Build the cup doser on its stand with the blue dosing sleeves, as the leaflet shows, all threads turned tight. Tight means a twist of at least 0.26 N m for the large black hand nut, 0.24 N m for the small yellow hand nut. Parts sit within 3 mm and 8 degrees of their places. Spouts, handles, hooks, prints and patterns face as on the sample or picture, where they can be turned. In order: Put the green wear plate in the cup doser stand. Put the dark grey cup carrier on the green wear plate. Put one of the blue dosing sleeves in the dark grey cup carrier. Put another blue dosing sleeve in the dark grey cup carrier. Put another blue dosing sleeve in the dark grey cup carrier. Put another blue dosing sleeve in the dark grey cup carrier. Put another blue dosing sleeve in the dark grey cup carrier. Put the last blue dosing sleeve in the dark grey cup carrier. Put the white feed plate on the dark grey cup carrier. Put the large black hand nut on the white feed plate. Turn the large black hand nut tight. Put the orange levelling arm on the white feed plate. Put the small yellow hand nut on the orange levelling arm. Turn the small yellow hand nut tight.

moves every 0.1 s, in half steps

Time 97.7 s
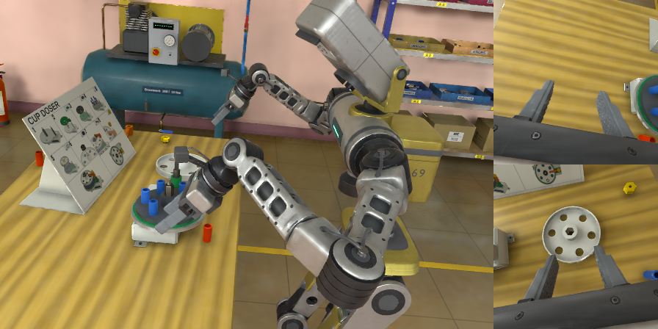C526 R487643627439579504507500600051e581638632 L471630448433574506509500600060e550608389

R545542604500528496500
R544548601499528497500
R544556597501528498500
R542562590501528498500
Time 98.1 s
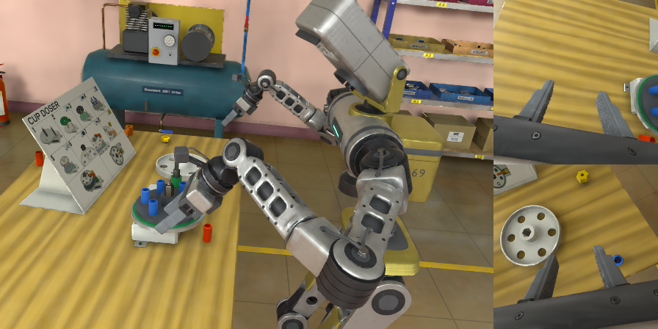C526 R495651646442580514525501597051e589644627 L471630448433574506509500600060e550608389

R536566578501526498500
R529568563501522498500
R520554542501518498500
R510536523500512500500
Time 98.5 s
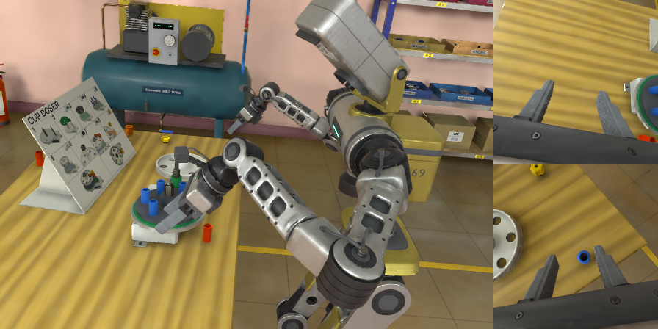C526 R502665663447581525542500591051e593648623 L471630448433574506509500600060e550608389

R505518509
hold
R500500500
hold
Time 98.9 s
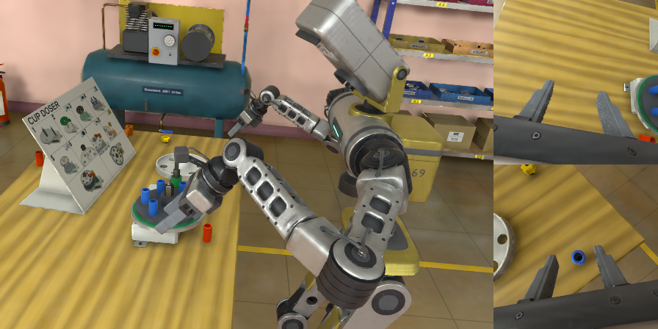C526 R503668664447581526544500590051e594649622 L471630448433574506509500600060e550608389

R498502499500500500495
R497510501
R495524502500500500496
R490544505
